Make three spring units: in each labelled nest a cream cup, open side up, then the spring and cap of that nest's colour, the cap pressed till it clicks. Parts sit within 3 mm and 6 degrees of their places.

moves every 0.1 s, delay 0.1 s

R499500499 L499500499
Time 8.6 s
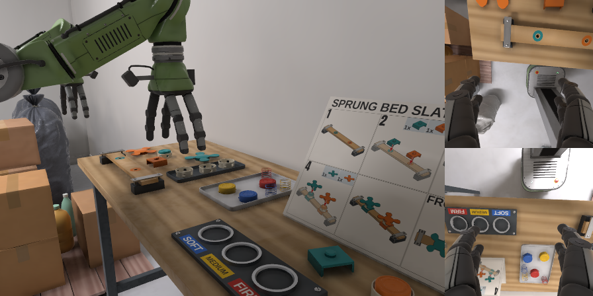C513 R475535417500600500441500581126t518426647i518574647m482574647r482426647e408500389 L375535536500600500559500419126t518574647i518426647m482426647r482574647e348500469

B504503504
B513511514
B525522527
R501500506 B535530537
R501500510 L501504510 B540534541
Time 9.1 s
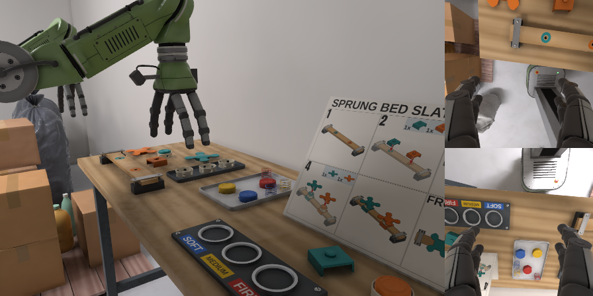C513 R477535435500600501436499577126t518426647i518574647m482574647r482426647e413500405 L369534546500600501564501423126t518574647i518426647m482426647r482574647e347500480

B539534540
B533529535
B523519525
B510508511
hold
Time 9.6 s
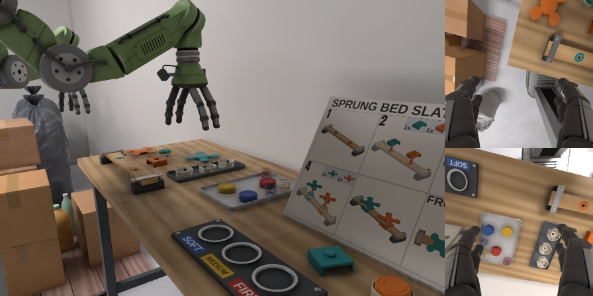C513 R479535471500600499428501569126t518426647i518574647m482574647r482426647e418500430 L359536570500600499572499431126t518574647i518426647m482426647r482574647e344500497

hold
hold
hold
hold
hold
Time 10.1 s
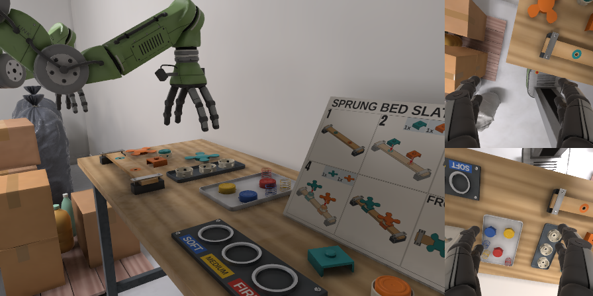C513 R479535468500600500428500569126t518426647i518574647m482574647r482426647e418500429 L360535567500600500572500431126t518574647i518426647m482426647r482574647e345500497

hold
hold
hold
hold
R500503500e501503501 L500503500e500504501
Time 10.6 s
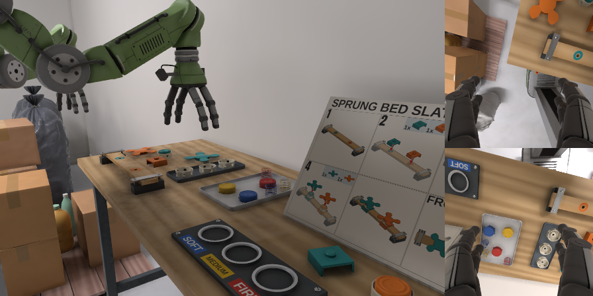C513 R479535468500600500428500569126t518426647i518574647m482574647r482426647e418500429 L359535567500600500572500431126t518574647i518426647m482426647r482574647e344500497

R500510501e501510500 L500510501e500510501
R500517501e500517500 L500517501e500517500
R500522500e500522500 L500523500e500522500
R499527499e500526500 L499527499e500526500
R499526499e500526500 L499525499e500526500
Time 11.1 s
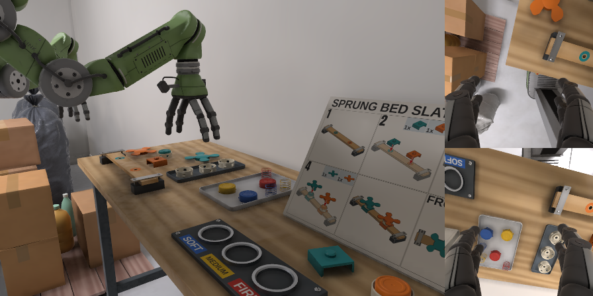C513 R479546468500600500428500569126t518426647i518574647m482574647r482426647e418510429 L360546568500600500572500431126t518574647i518426647m482426647r482574647e345510497

R499523499e500524500 L500523499e500524500
R499522499e500523500 L500522499e500522500
R499522499e500522500 L499522499e500522500
R500522499e500522500 L499522499e500522500
R500522499e500522500 L500522499e500522500
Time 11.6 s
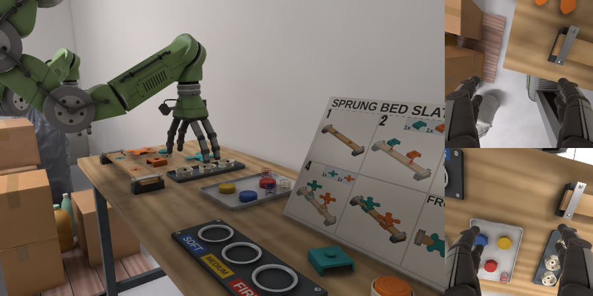C513 R479558468500600500428500569126t518426647i518574647m482574647r482426647e418522429 L359558568500600500572500431126t518574647i518426647m482426647r482574647e344522497

R499520499e500521500 L500520499e500521500
R499515499e501517501 L499515499e501517501
R500508500e501510501 L499508500e501510501
hold
R499500499e500501500 Le500501500
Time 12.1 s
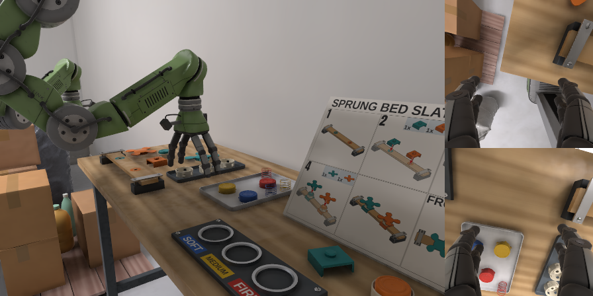C513 R479565468500600500428500569126t518426647i518574647m482574647r482426647e418529430 L360565568500600500572500431126t518574647i518426647m482426647r482574647e345530498

Re499500500
hold
hold
R502498505500497500500t500505500i500495500m500495500r500505500 L500498501500503500500
R504496512500493500500t500511500i500489500m500489500r500511500e507492505 L501496505500507500500e500499502
